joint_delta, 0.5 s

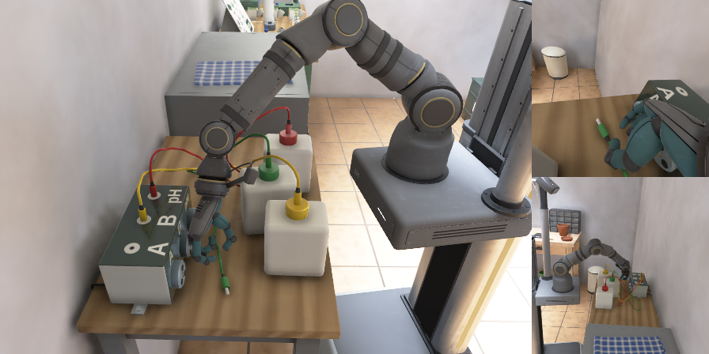R joints 14 47 30 90 14 33 -30, 520 183 51, -37 22 -90, 81 56 -19, 11, tips 14 23 90, 14 56 91, 5 36 63. Torso joints 531. Base. Camera 522 714 591, -13 -81 -57, -99 15 1

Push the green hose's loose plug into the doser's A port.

R509523512490495501465499t500500500i500500500m500500500
